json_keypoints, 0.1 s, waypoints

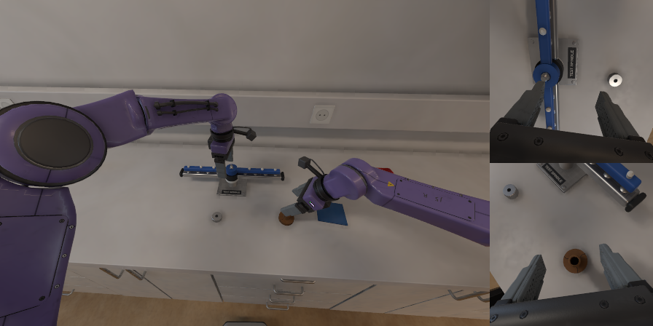R 464 -147 107, 30 44 -85, 83 -56 0, 80. L 579 72 152, 0 0 -100, -98 20 0, 76. Base. Camera 134 0 573, 74 1 -67, 1 -100 0
{"right": {"points": [428.1, -199.7, 208.5, 422.6, -118.8, 106.9, 505.2, -174.6, 106.9]}, "left": {"points": [579.2, 72.4, 271.6, 532.5, 81.8, 151.6, 626.2, 62.7, 151.7]}, "base": [0.0, 0.0, 0.000]}

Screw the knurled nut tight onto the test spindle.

{"right": {"points": [426.7, -198.8, 209.3, 422.2, -118.2, 107.4, 504.1, -175.0, 107.7]}, "left": {"points": [507.7, 93.1, 261.3, 464.9, 113.8, 141.2, 550.8, 71.8, 141.4]}}
